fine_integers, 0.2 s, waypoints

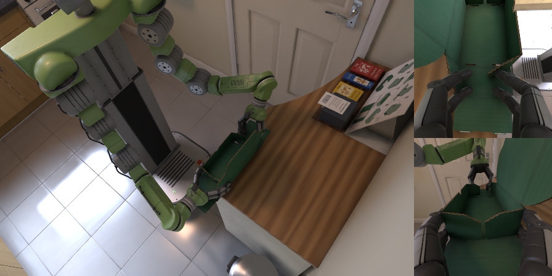R 498 -35 833, 1 99 -17, 100 -1 0, 125, tips 18 -71 147, 18 70 147, -18 72 146, -18 -71 147. L 495 211 837, 6 -57 -82, -100 -1 -7, 40, tips 18 30 147, 18 -27 146, -18 -27 146, -18 27 146. Base. Camera 903 -319 1962, -42 31 -85, 76 64 -14
49794,-3522,83272,-13401,-13278,-11287,12512,1836,-7103,14692,1842,7010,14679,-1842,7182,14617,-1842,-7109,14653,49524,21144,83668,18855,-19036,6641,4026,1807,2955,14731,1842,-2671,14603,-1842,-2698,14639,-1842,2718,14624,0,0,0

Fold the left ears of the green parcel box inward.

49768,-3493,83251,-13397,-13403,-11132,10981,1836,-6613,14895,1842,6038,14940,-1842,6033,14961,-1842,-6009,14964,49500,20470,83632,18826,-19021,6768,4529,1811,3131,14720,1842,-2956,14701,-1842,-2810,14650,-1842,2834,14630,70,22,3
